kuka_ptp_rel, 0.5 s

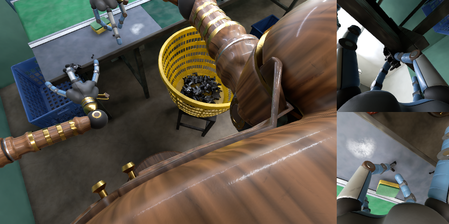R joints 27 77 -73 64 73 -101 -42, 845 -213 816, -4 1 -100, 24 97 0, 27, tips 0 -24 179, 146 0 158, 0 23 178, -145 0 158. L joints 37 66 -126 113 -39 -91 110, 732 73 764, 100 0 0, 0 0 -100, 18, tips 0 20 177, 116 0 177, 0 -18 178, -116 0 177. Torso joints 158. Camera 87 -34 1379, 34 -23 -91, -56 -83 0

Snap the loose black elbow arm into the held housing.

R: PTP_REL {A1 -0.16, A2 -2.69, A3 -0.78, A4 -0.61, A5 -2.06, A6 2.17, A7 -0.05}
R: GRIP(27.7)
L: GRIP(3.6)
